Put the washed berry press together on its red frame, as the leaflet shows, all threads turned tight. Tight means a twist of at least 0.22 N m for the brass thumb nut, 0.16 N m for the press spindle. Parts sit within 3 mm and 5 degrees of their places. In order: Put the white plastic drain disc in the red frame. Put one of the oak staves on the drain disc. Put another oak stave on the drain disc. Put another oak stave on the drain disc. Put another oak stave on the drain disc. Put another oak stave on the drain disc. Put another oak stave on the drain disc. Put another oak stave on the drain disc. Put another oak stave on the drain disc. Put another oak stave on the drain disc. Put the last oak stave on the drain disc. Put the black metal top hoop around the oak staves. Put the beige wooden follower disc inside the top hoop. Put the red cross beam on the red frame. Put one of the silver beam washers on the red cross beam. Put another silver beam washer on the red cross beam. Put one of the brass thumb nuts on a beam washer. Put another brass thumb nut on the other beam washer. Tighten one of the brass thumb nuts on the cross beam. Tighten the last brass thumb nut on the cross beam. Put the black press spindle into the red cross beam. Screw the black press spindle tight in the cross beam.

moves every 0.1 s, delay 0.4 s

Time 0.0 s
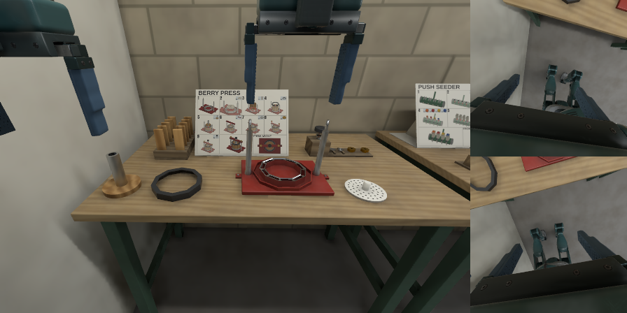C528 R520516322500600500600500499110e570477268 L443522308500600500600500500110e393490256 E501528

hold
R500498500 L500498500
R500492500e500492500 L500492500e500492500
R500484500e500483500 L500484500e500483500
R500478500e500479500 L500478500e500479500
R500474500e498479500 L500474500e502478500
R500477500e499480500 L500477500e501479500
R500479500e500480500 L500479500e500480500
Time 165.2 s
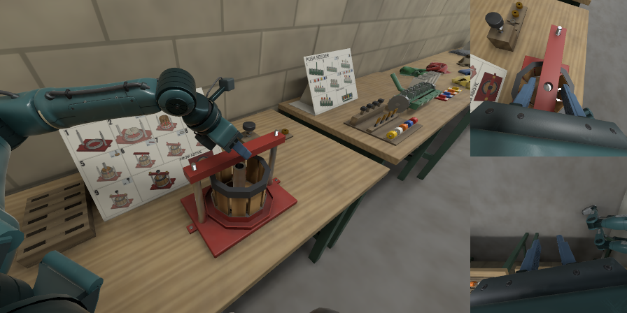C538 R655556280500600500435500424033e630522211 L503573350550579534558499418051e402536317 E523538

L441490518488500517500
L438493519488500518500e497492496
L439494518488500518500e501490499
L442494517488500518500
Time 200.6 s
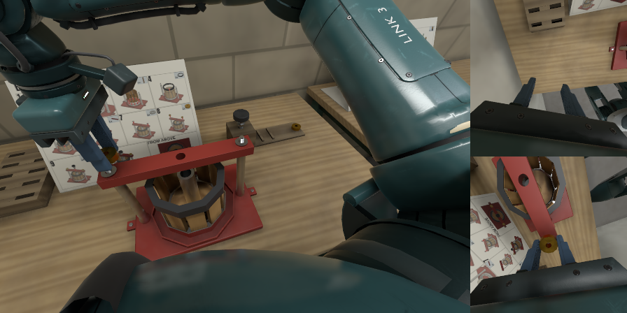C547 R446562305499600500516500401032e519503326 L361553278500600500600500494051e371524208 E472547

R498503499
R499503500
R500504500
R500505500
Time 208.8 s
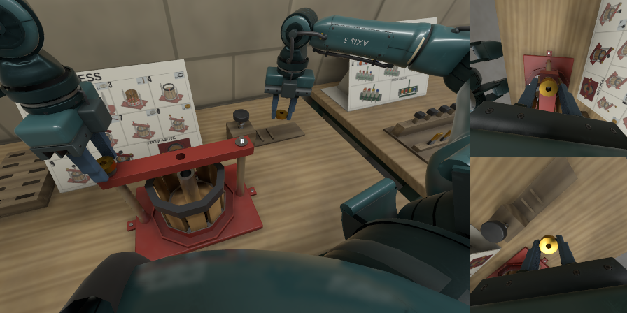C547 R530582363500600501600500491032e594529324 L443567305500600500484500599042e389512253 E472547

R467472460500467500500
R467484460500468500500
R471496465499472500500e475489509
R480505477499481500500e483494506
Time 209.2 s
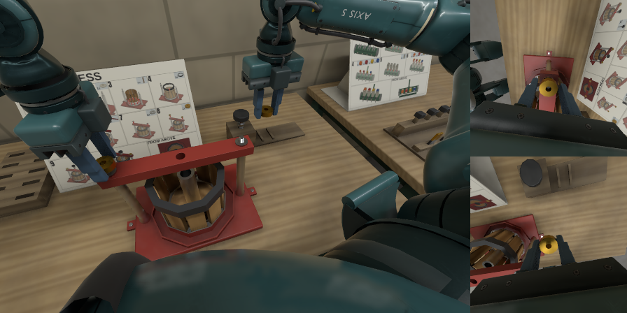C547 R516567346499600500592501539032e588522327 L443567305500600500484500599042e389512253 E472547

R489508488499490501500
R496506495499496501500
hold
L500500500
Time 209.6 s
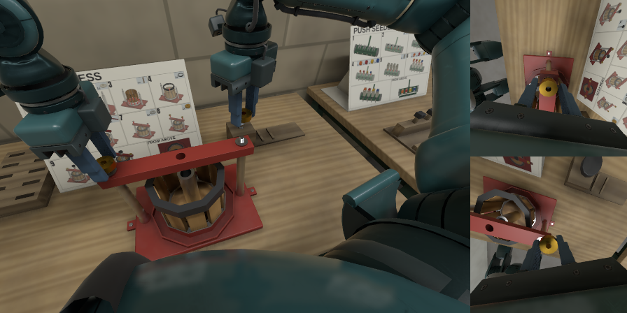C547 R502559329500600500564500577032e577515331 L443567305500600500484500599042e389512253 E472547

hold
R501500500
R503501499
R504502498
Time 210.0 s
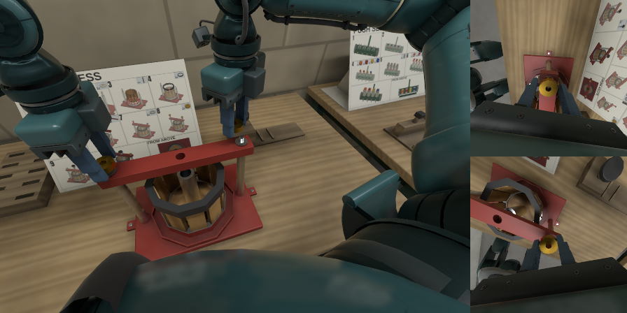C547 R499562325499600499556501583032e574515332 L443567305500600500484500599042e389512253 E472547

R504502498500500499500
R505502498
R505502497
R505502497
R503502498
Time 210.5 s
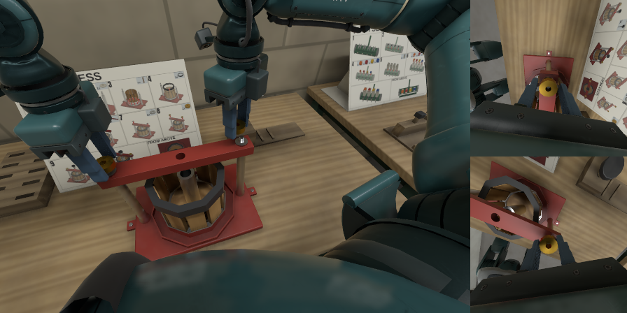C547 R500562325499600499556501583032e575516331 L443567305500600500484500599042e389512253 E472547

R501502500
R501503500
R500505500
R500506500
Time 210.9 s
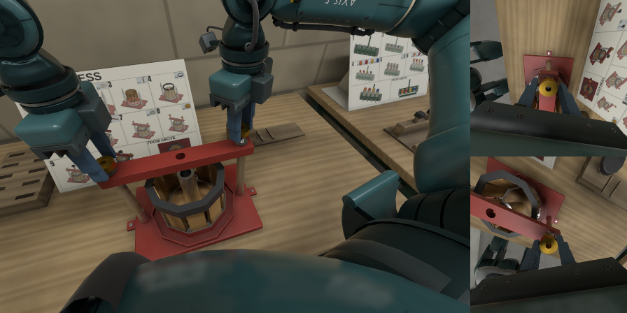C547 R502563324500600499556501583032e577517331 L443567305500600500484500599042e389512253 E472547

R500505500
R500505500
R500504500
hold
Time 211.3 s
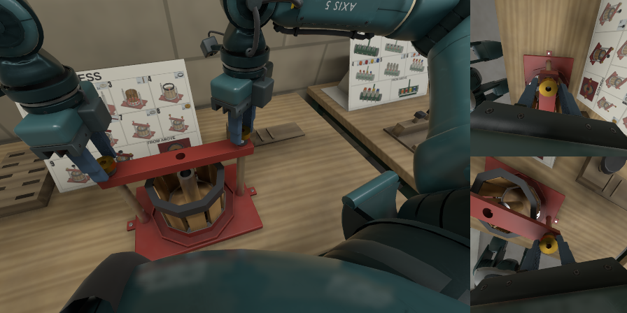C547 R503565324500600499556501583032e578517331 L443567305500600500484500599042e389512253 E472547

hold
R500500500
hold
hold
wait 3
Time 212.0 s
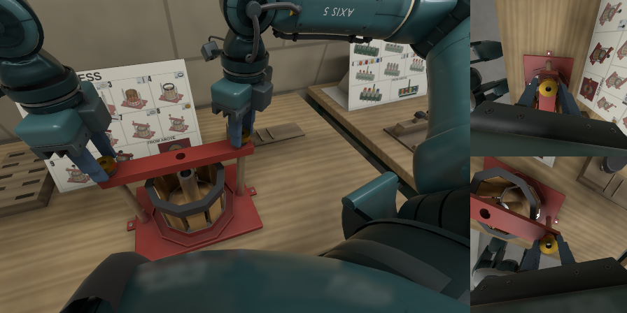C547 R503566324500600499556501583032e578518331 L443567305500600500484500599042e389512253 E472547

R500500500500501500500 L500500500500501500477
R500500500500506500500 L500500500500506500500
R500500500500525500500 L500500500500525500500
R500500500500544500500 L500500500500544500500
R500500500500553500500e500494498 L500500500500553500500
R500500500500554500500 L500500500500555500500
R500500500500554500500e500492498 L500500500500555500500e500506501
R500500500500555500500 L500500500499554500500
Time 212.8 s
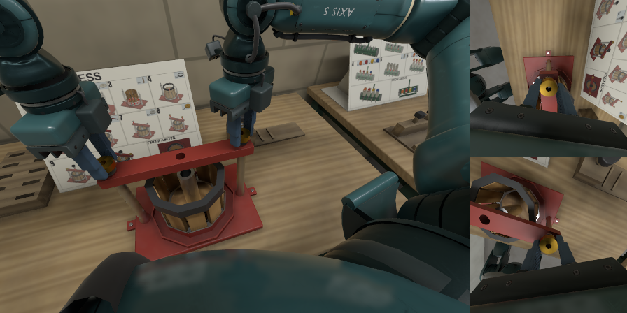C547 R503566324500600499570501572032e578518331 L443567305500600500502500600031e389513253 E472547

R499500500500555500500 L500500500499554500500
R499500500500555500500e499492498 L500500500499555500500
R499500500500555500500 L500500500499555500500
R499500500500554500500e500492497 L500500500499555500500e500505502
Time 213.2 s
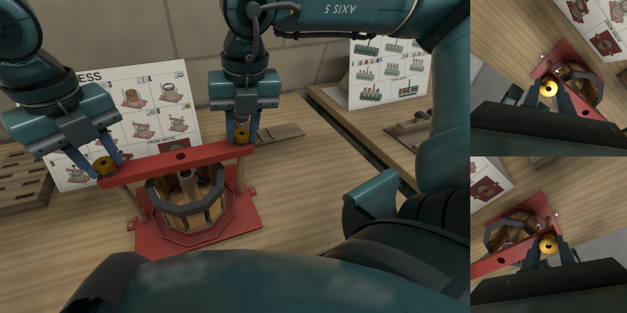C547 R503567324500600500600500498032e578515330 L443567305500600500575500566031e388517254 E472547

R499500500499554500500 L500500500499555500500
R499500500499552500500 L500500500499552500500
R499500500500540500500e500493497 L500500500499539500500
R499500500500526500500 L500500500500526500500
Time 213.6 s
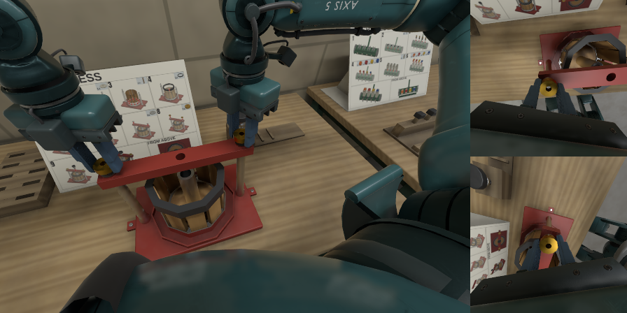C547 R503567324500600500565500424032e578513329 L443567305500600500599500489031e388522255 E472547

R499500500500519500500 L500500500500519500500e501499501
R499500500500518500500 L500500500500518500500
R499500500500518500500 L500500500500518500500
R499500500500520500500 L500500500499521500500
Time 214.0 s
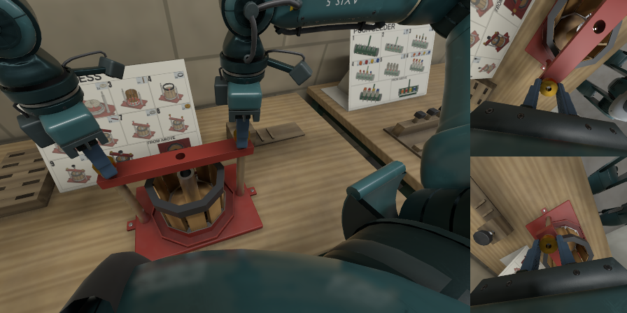C547 R503566324500600500497500400032e578509328 L443567305500600500566500425031e388524256 E472547

R499500500500533500500 L500500500500534500500
R499500500500547500500e500492496 L500500500500547500500
R499500500500554500500 L500500500500553500500e501504502
R499500500500555500500 L500500500500555500500e501499501
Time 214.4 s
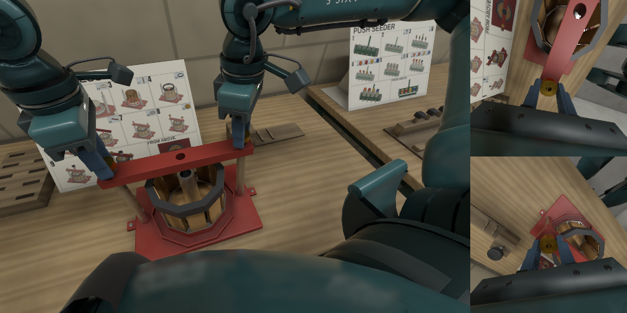C547 R503567324500600500468500405032e578508328 L443567305500600500542500409031e388525256 E472547

R499500500500554500500 L500500500500555500500e501492499
R499500500500554500500 L500500500500554500500
R499500500500555500500 L500500500500555500500e501500501
R499500500500555500500 L499500500500555500500
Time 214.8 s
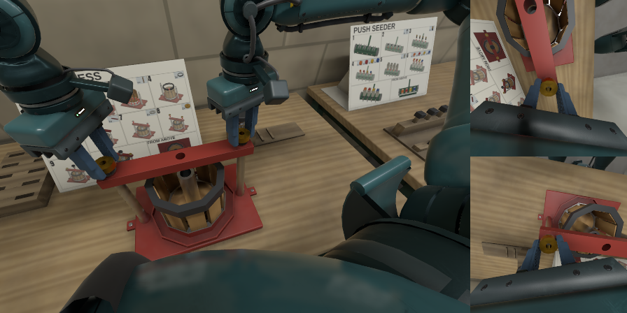C547 R503567324500600499417500444032e578505326 L443567305500600500478500402031e388527257 E472547

R500500500500555500500e498488494 L500500500500555500500
R500500500500551500500 L500500500500551501500e500495499
R500500500500531500500 L500500500500531500500
R500500500500511500500 L499500500500510500500
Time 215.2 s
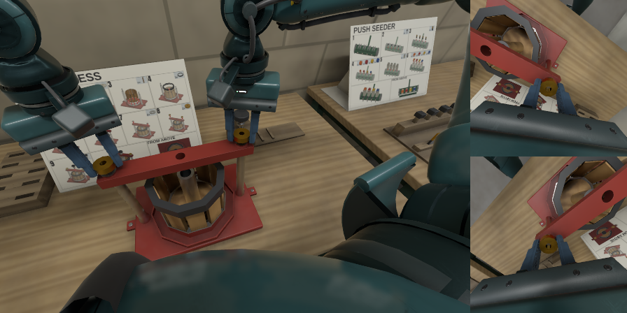C547 R503567324500600499403500524032e577502324 L443567305500600500412500452031e388526256 E472547

hold
hold
R500500500500499500510 L500500500500499501510
R500500500500494500508 L500500500500495501500e501495500
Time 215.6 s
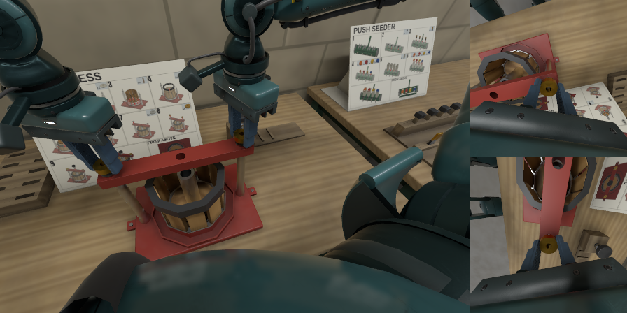C547 R503567324500600500440500580032e577498322 L443567305500600500402500518031e388525256 E472547

R500500500500475500500 L500500500500475500500
R500500500500455500500 L500500500500455500500
R499500501500447500500 L500500501500447500500e500493498
R500500501500445500500 L500500501500445500500
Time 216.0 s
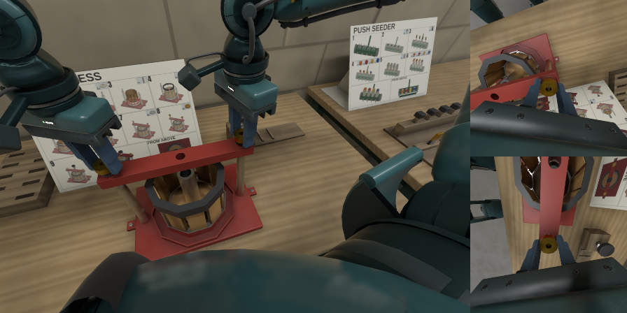C547 R503567324500600500442500581032e577497322 L443567305500600500402500519036e388525256 E472547

R500500500500445500500e501507504 L500500500500445500500
R500500500500445500500 L500500500500445500500
R499500500500445500500 L500500500501445500500e500491497
R500500500500445500500 L500500500500445500500
